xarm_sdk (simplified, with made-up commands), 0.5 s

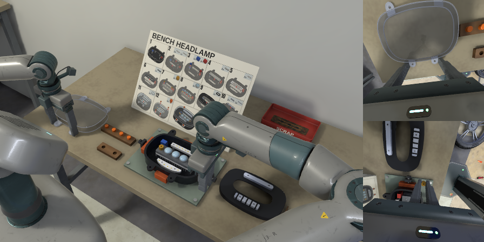R 453 -125 65, 0 0 -100, -99 -10 0, 14. L 365 430 15, 0 0 -100, 10 -99 1, 98. Camera -15 -396 840, 57 44 -70, 62 -78 2
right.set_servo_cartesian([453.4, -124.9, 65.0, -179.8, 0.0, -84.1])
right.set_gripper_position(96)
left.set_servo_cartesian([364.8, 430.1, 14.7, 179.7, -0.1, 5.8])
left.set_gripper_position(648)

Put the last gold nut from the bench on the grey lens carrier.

right.set_servo_cartesian([499.7, -39.7, 94.8, -179.9, -0.1, -84.1])
right.set_gripper_position(0)
left.set_servo_cartesian([365.4, 430.7, 14.8, 179.6, -0.3, 5.8])
left.set_gripper_position(581)
